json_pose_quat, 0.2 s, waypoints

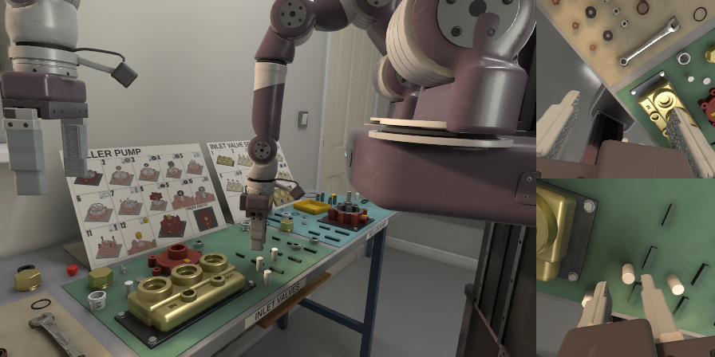R 343 -137 75, 1 0 -100, 13 -99 0, 34. L 507 238 285, 0 0 -100, 36 -93 0, 94. Base. Camera 138 557 378, 26 -95 -20, -96 -27 5
{"right": {"position": [0.343, -0.137, 0.075], "rotation": [0.001, 0.998, 0.065, 0.004], "gripper": 0.034}, "left": {"position": [0.507, 0.238, 0.285], "rotation": [0.000, -0.983, -0.184, 0.001], "gripper": 0.094}, "base": [0.000, 0.000, 0.000]}

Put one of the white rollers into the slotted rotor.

{"right": {"position": [0.343, -0.137, 0.074], "rotation": [0.001, 0.998, 0.069, 0.003]}, "left": {"position": [0.506, 0.238, 0.285]}}
